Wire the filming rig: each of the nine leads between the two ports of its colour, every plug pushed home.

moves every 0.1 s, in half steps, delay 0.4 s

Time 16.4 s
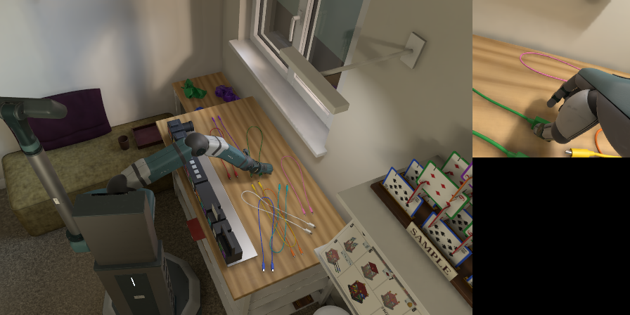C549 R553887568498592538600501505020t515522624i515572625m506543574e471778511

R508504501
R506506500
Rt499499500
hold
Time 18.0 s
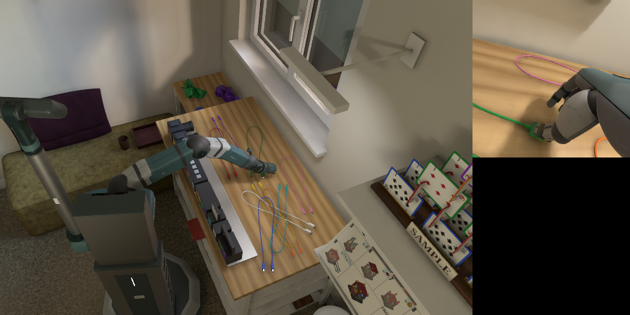C549 R557886568498592538600501504020t515522624i515572625m506543574e472780511

R473484463
R486492481498502501500
hold
R500500500
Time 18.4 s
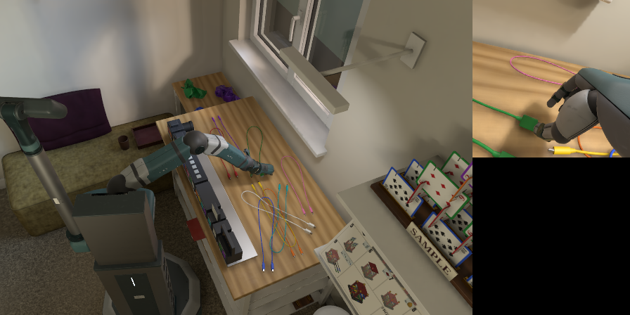C549 R552881561499592539600500502020t515523624i515572625m506543574e470770508

R500500500500500500500
hold
Rt499495500i501498500m500498500
Rm500499501
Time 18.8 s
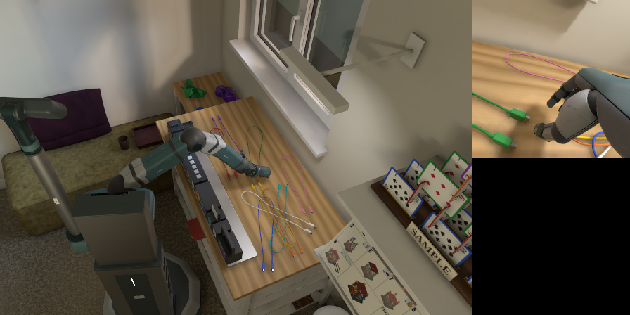C549 R548879556500592539600500500020t515523624i515572625m506543574e469765506

hold
Ri501498500m500500501
Rt500499500
Ri501498500m500499501
Ri501498500
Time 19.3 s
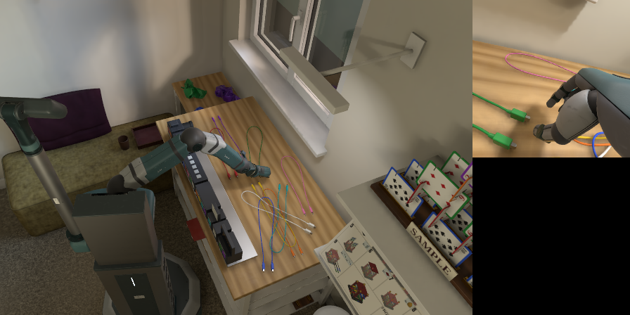C549 R548879556500592539600500500022t515520624i516570625m506542575e469765506

hold
Ri501498500m500500501
Ri501498500
Ri501498500m500500501
hold
Ri501499500m500499501
Rm500498500
Ri501500500m500501502
Ri501500500m500501503
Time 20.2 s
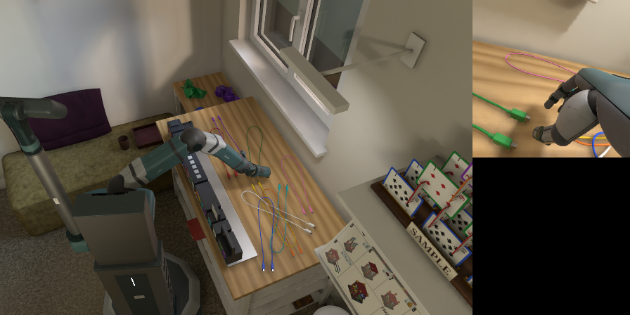C549 R548879556500592539600500500021t515518624i519565625m506541577e469765506

hold
Ri501500500m500501503
Rm500501503
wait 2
Rm500500501
hold
